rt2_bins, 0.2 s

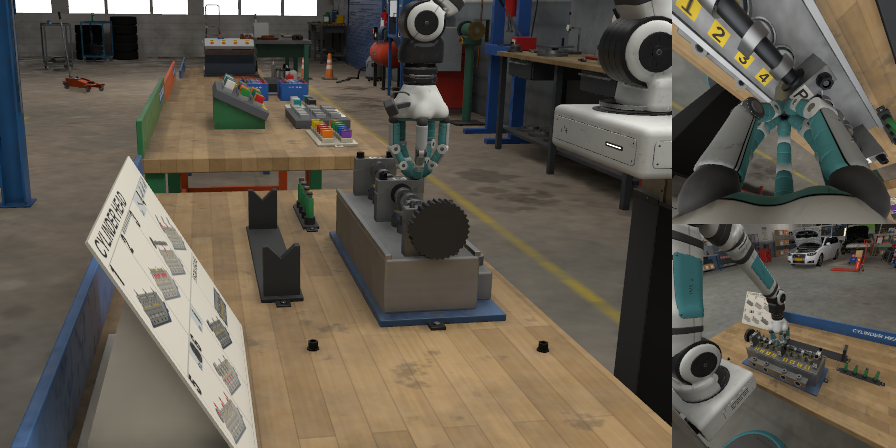R 452 -24 192, 0 0 -100, -13 -99 0, 8, tips 0 -12 147, 12 -4 147, 7 10 146, -7 10 146, -11 -3 146. Base. Camera 825 1316 466, -16 -95 -26, -99 17 1

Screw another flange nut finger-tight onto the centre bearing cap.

0 128 128 128 129 126 50 255 128 128 128 128 128 128 128 128 128 128 128 128 128 128 128 128 128 128
